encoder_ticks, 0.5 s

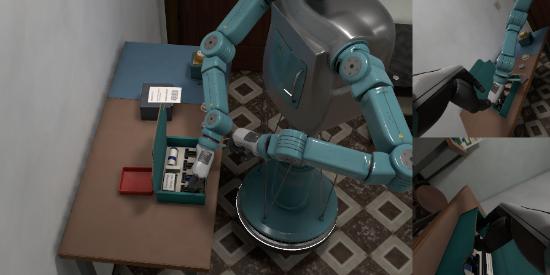R joints 59 -7 -87 63 6 -40 40, 530 173 887, 43 3 -90, 55 78 29, 15, tips 15 24 124, 15 65 126, 6 44 73. L joints 42 78 -33 120 108 -52 -30, 418 255 1103, 14 -22 -97, -49 83 -26, 11, tips 15 -28 124, 15 -66 126, 6 -44 74. Torso joints 369. Base. Camera 834 1005 2213, -25 -58 -77, -92 39 0
2721,1967,1060,2761,2117,1587,2499,15,15,24,124,15,65,126,6,44,73,2529,2940,1673,3414,3272,1461,1710,11,15,-28,124,15,-66,126,6,-44,74,369,0,0,2048

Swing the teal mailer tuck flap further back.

2763,1990,1066,2859,2164,1508,2490,12,15,28,125,15,65,126,6,44,75,2527,2940,1671,3413,3272,1463,1709,11,15,-29,124,15,-66,126,6,-44,74,370,0,0,2048
